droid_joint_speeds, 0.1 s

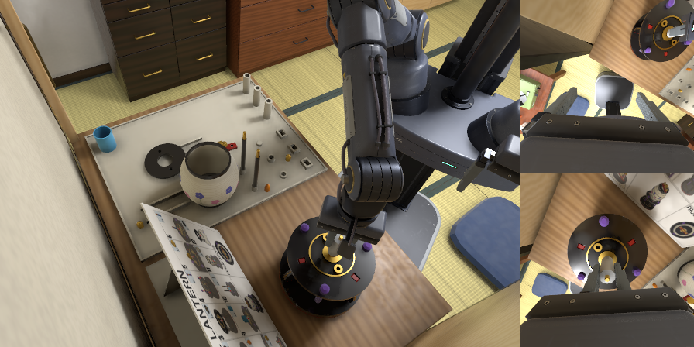R joints -5 55 20 70 -39 68 19, 575 -78 184, 0 0 -100, 28 -96 0, 25. L joints -27 20 -5 95 -17 74 28, 430 118 339, 0 0 -100, 0 -100 0, 110. Torso joints 524. Base. Camera 954 -69 861, -51 -28 -81, -55 83 7

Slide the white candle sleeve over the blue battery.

[0.01, 0.02, -0.01, 0.03, -0.01, -0.05, 0.01, 1.00, 0.00, 0.00, 0.00, -0.01, 0.00, 0.00, 0.00, 0.00, -0.001, 0.000, 0.000, 0.00]
